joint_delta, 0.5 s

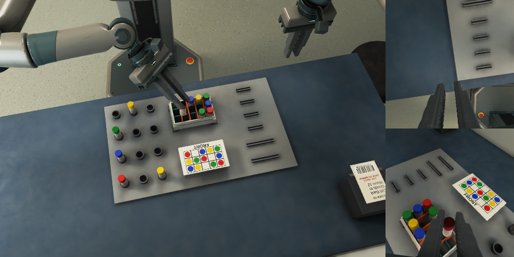R joints 93 17 -90 118 -124 61 57, 570 149 944, 42 56 -71, 80 -60 0, 19. L joints 130 76 -110 113 106 -103 45, 461 479 1013, 0 0 -100, 14 -99 0, 17. Torso joints 597. Base. Camera 1053 152 1791, -42 2 -91, 6 100 0

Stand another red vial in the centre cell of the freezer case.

R490454492507463526553481 L501498503499502496501500 T497 B500500500
